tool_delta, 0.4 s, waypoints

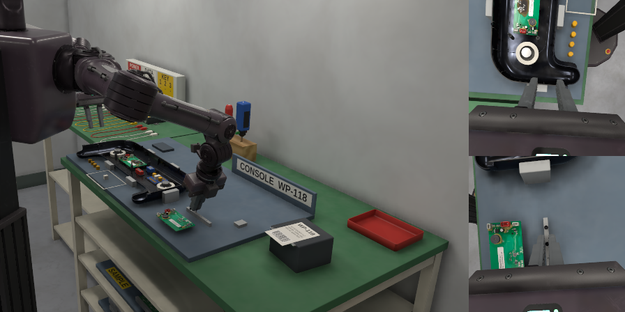R -83 613 1264, -26 91 34, 79 0 61, 6. L -490 534 1750, 21 94 -27, -80 0 -60, 30. Base. Camera 664, 1 34 94, 100 -4 0

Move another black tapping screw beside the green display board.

R496500509500500500494 L500500500 B500500500
